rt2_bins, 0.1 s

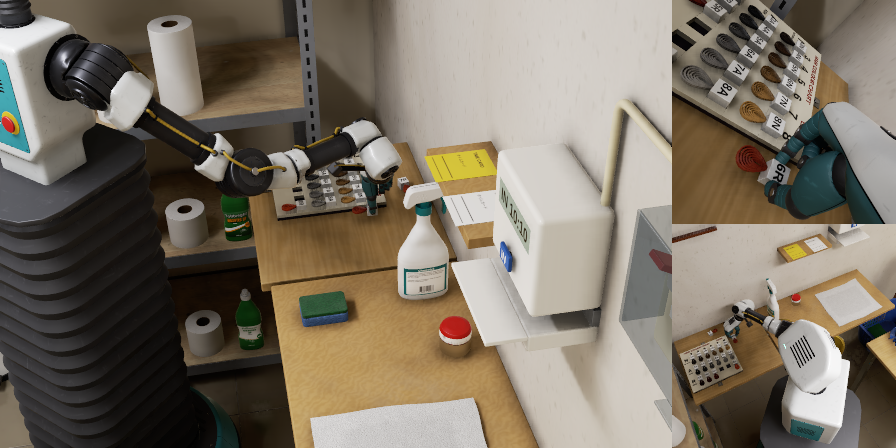R 509 -441 858, 4 2 -100, 77 64 4, 9, tips 15 28 125, 16 61 126, 6 44 73, -10 41 65, -21 39 58. Base. Camera -986 -1447 2092, 65 49 -58, 57 -82 -5

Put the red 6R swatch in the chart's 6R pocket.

0 127 140 134 129 128 129 255 128 128 128 128 128 128 128 128 127 128 128 127 128 129 127 128 128 128
